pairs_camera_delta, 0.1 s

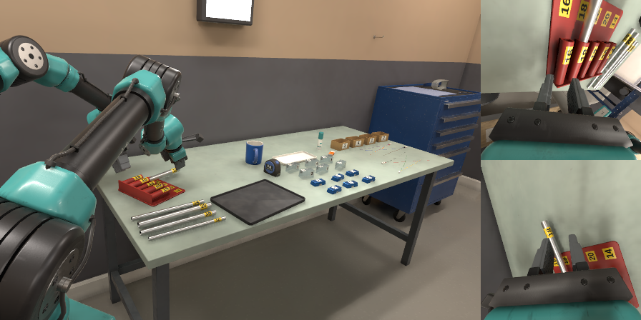R -238 9 1270, 2 59 81, 58 65 -49, 28. L -430 27 1217, 38 93 2, 73 -28 -62, 27. Camera 562, 7 -93 -35

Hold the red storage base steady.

R: position x=+0 y=+7 z=+7 rotation rx=+0.5 ry=+0.3 rz=+0.2 | L: position x=+0 y=+0 z=+0
